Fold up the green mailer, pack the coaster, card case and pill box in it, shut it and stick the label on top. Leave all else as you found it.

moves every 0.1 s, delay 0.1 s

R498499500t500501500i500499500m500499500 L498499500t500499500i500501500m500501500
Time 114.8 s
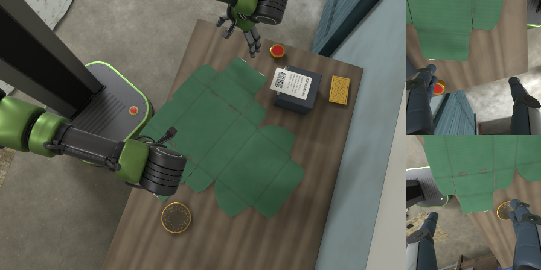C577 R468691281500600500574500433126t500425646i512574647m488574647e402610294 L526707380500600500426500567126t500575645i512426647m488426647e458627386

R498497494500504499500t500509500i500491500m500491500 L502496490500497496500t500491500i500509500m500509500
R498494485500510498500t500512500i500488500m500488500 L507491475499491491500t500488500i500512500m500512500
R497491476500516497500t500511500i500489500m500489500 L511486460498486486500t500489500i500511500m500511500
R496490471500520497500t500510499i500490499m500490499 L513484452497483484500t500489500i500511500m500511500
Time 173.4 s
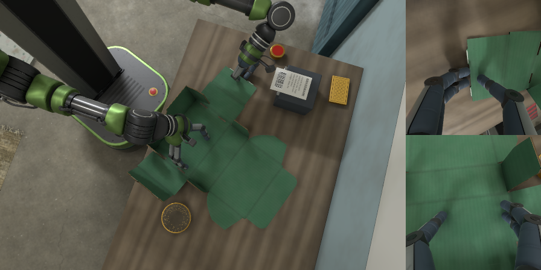C577 R493727293539584462435495424098t500442645i512556647m488559645e379673330 L531727356485597482428476435012t500515645i512486646m488486646e473664407

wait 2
Li500503500
Li500504500
Li500505500
hold
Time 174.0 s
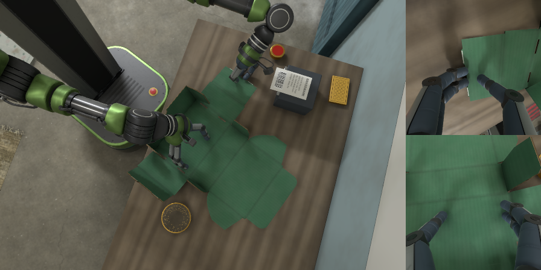C577 R493727293539584462435495424098t500443645i512556647m488560645e379673330 L530727355485597482427477436015t500515645i512482647m488485647e472664407

Li500506500
Li500507500
L499502499i500507499
L500501500i500508499
L500500500499501501500
L500499500497502502500
L499498500496503502500i500507498
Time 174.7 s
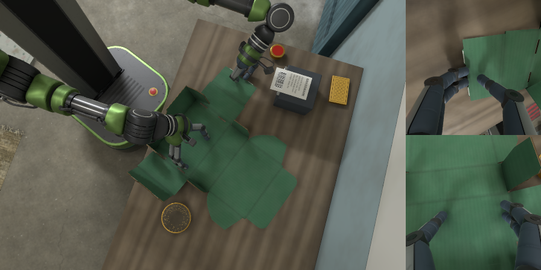C577 R493727293539584462435495424098t500443645i512556647m488560645e379673330 L531727355485597482427477436014t500515645i512484648m488485647e472664407

L499497500494504502500
L498496501490504499500i500508497
L498496502485504496500
L497496503482504493500
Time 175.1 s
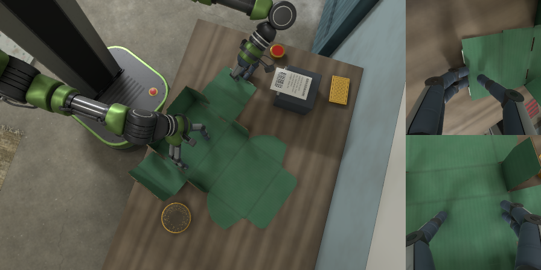C577 R493727293539584462435495424098t500443645i512556647m488559645e379673330 L531726356483596477425472440014t500515645i512484648m488485647e473664408

L497497503480504492500i500508496
L497497503479504491500i500509496
L497498502479503490500
L496498502482500491500
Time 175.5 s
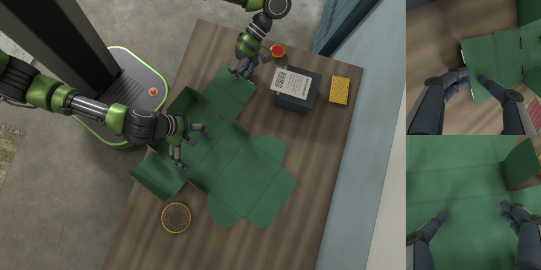C577 R493727293539584462435495424098t500443645i512556647m488560645e379673330 L530725357489590459420467449014t500515645i512485647m488485647e469666412

L496498500485495494500
L496497498488489498500
L496496497491485501500
L496496497494487501500
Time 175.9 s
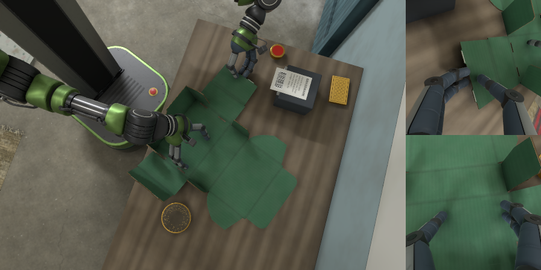C577 R493727293539584462435495424098t500443645i512556647m488560645e379673330 L530724357498582443419465452013t500515645i512486646m488485647e463669416

hold
hold
hold
hold
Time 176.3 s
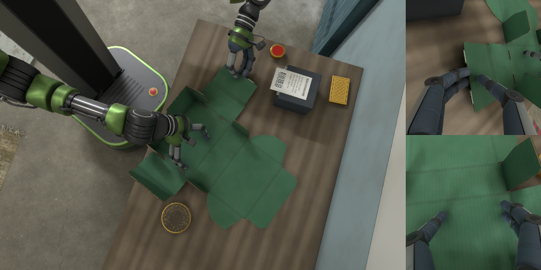C577 R493727293539584462435495424098t500443645i512556647m488560645e379673330 L530723357504579439425462445013t500515645i512486646m488485647e457671417

L496493495500501498500
L494486491500502495500i500506498
L491478487500502493500
L488475484501501492500
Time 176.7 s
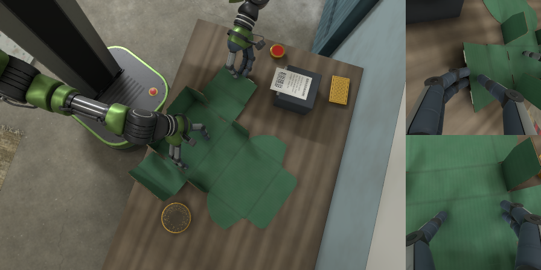C577 R493727293539584462435495424098t500443645i512556647m488560645e379673330 L529721356506579439425464445013t500515645i512486646m488485647e456671417

L485474480502500493500
L482475477502499495500
L480480474503499496500
L478485472503498497500i500506499
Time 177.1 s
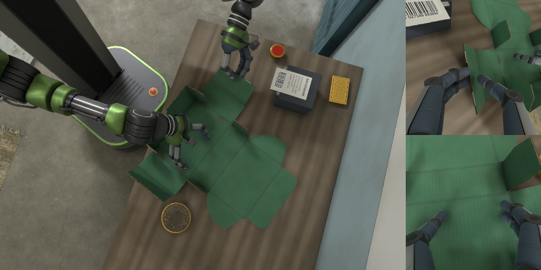C577 R493727293539584462435495424098t500443645i512556647m488560645e379673330 L525713351512580441422471445013t500515645i512486646m488485647e450673417

L477491471503498497500
L478497473503497498500i500503500
L488511484506495503500
L500525496509493508500i500501500
